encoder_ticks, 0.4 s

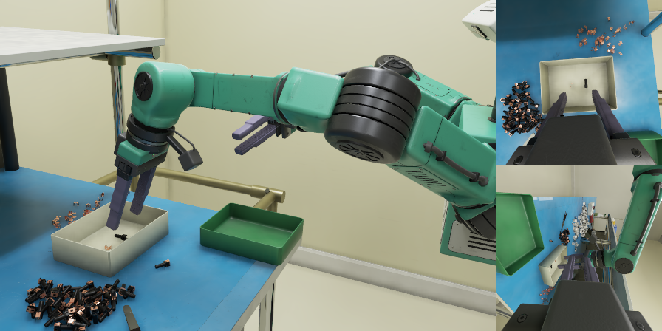R joints 112 28 -110 102 -3 7 19, 465 188 173, 25 93 -26, 7 25 97, 18. L joints -46 139 43 76 117 -67 23, 605 327 65, 34 0 -94, 2 -100 0, 50. Torso joints 513. Camera 157 877 398, 37 -87 -33, -91 -40 3
3327,2369,793,3204,2018,2129,2263,18,1527,3630,2538,2911,3376,1287,2308,50,513

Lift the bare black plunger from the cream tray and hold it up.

3325,2370,793,3207,2016,2127,2263,18,1523,3630,2536,2915,3374,1292,2311,18,513
